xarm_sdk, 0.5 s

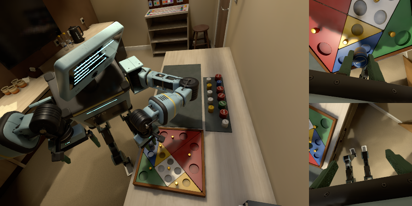R 413 -129 274, 0 0 -100, 0 -100 0, 110. L 444 124 105, -1 1 -100, 23 -97 -1, 31. Base. Camera 829 62 767, -67 23 -70, 48 86 -17
right.set_servo_cartesian([412.8, -128.7, 273.9, -180.0, 0.0, -0.1])
right.set_gripper_position(850)
left.set_servo_cartesian([444.4, 124.1, 105.5, -179.3, 0.1, 13.1])
left.set_gripper_position(237)
base.move(0.0, 0.0, 0.0)

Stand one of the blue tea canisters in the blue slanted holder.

right.set_servo_cartesian([412.9, -128.4, 273.7, -180.0, 0.0, -0.1])
left.set_servo_cartesian([443.7, 104.7, 68.2, -179.6, 0.1, 13.1])
left.set_gripper_position(169)
base.move(0.0, -0.3, 0.0)
